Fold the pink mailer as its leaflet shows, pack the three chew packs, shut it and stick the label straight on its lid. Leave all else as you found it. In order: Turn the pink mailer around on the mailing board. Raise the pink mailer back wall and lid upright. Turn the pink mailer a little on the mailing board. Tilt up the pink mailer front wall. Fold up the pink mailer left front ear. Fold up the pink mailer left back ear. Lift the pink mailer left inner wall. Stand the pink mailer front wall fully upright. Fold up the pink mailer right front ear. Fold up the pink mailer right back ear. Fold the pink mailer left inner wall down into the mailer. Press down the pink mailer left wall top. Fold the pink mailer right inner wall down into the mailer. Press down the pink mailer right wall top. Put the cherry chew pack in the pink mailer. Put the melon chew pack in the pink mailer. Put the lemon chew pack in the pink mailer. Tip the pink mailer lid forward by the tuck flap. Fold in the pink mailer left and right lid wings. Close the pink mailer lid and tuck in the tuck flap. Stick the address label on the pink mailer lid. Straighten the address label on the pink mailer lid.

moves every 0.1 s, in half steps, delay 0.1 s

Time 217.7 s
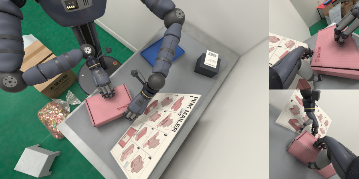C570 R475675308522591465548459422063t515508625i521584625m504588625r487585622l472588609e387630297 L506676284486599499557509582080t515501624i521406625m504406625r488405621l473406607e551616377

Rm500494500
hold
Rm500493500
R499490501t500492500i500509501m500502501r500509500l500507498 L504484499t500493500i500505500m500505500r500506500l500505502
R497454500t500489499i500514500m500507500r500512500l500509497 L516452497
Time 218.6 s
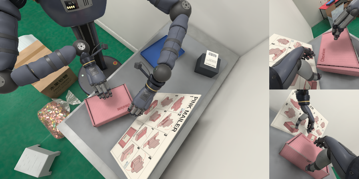C570 R468662303521591465548459422085t515497625i521597625m504597625r487597622l472598606e378622294 L511664290487599493551513585063t515492624i521414625m504413625r488414621l473413609e559609387

R422480451e396458504 L511472573480476502500t501491500i500504500m500502500l499500500
R421486450e392456513 L511476573479476503500t500499500i500501500
R424484450 L510476571480476504500
R425484451 L510476571481476503500t500504500
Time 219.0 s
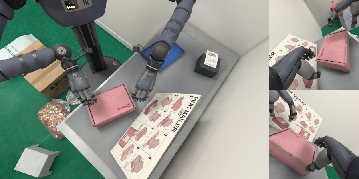C570 R453659294522591465548459422085t515497625i521597625m504597625r487597622l472598606e361615295 L513658303488597477537526589057t515487624i521416625m504415625r488415621l472413609e565607403

R439486461 L509480559484482500500
R466494479 L505490530492490499500
hold
L502502496501500501500
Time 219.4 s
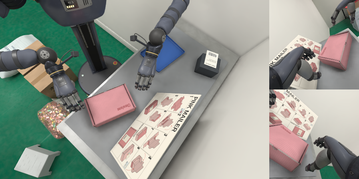C570 R443656288522591465548459422085t515497625i521597625m504597625r487597622l472598606e344608301 L514655313491594467527535590060t515490624i521416625m504415625r488415621l472413609e566608419

hold
hold
R500500494501488507500t500492499i500507500m500508501r500508500l500506497 L523496523502478506500t500498500i500501500r500503500l500503500
R502502485502474514500t500491498i500508499m500509500l500507496 L547490541505458512500t500493500i500503500m500501500
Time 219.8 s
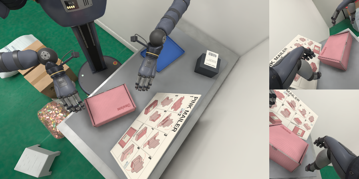C570 R443657287521592466551460424089t515495625i521599625m504599625r487599622l472599605e343607301 L516655314490594467521534592060t515490624i521416625m504415625r488416621l472414609e566609421

R503500482502468514500i500507499r500508500 L557488549505448514500t500497500m500503500
R502500485502468514500e478462506 L557488549505448517500t500495500i500503500m500502500
R503502482502468514500m500501500 L557488549505448517500t500502500i500501500m500502500
R504502480502466514500 L557488546506448516500
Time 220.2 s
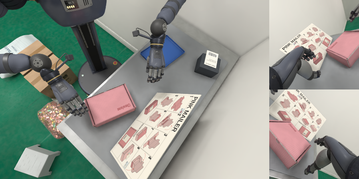C570 R444657283518594472572468438096t515488623i521605624m504606625r487607622l472602603e339600302 L529652325492594467481531593052t515485624i521419625m504417625r488418621l472416609e566606435

R503502482505466514500 L555490544508448515500
R503502482503468513500 L558492545505448514500t500501500
R504502483502468514500 L561492542505448514500
R504502483502468514500 L563492538506448516500
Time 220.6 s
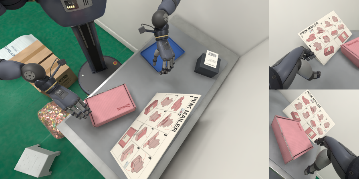C570 R444658280513597478588478457096t515488623i521606624m504606625r487607622l472602603e339594302 L541650334494594468444523580054t515488624i521419625m504418625r488418621l472416609e565602443

R504500483502468514500 L566494535506448516500
R504502483503468516500 L566498532506448516500
R504502483503466516500 L568498528508448515500
R503502482502468514500 L571498526508450515500
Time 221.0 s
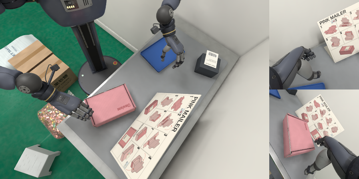C570 R445659276507598483597489480096t515488623i521606624m504606625r487607622l472603603e344586299 L556649341494595470416512553054t515488624i521419625m504418625r488418621l472416609e564599446

R503502482502468514500e532474485 L571500523505450514500
R504502483502468514500e532488485 L571500520505448514500
R505502485502466514500 L571502517505448514500
R504504483503466516500 L571504514506448516500
